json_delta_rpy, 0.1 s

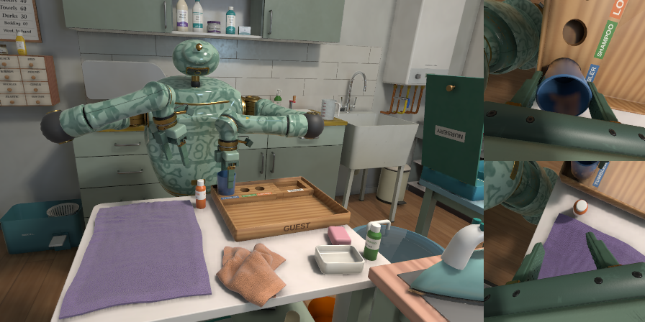R 384 -109 182, -18 23 -96, 81 59 -1, 66. L 350 69 74, -1 0 -100, 100 0 -1, 67. Base. Camera 1315 -214 495, -89 31 -32, 32 95 4

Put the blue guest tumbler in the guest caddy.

{"left": {"grip": 0.71}}
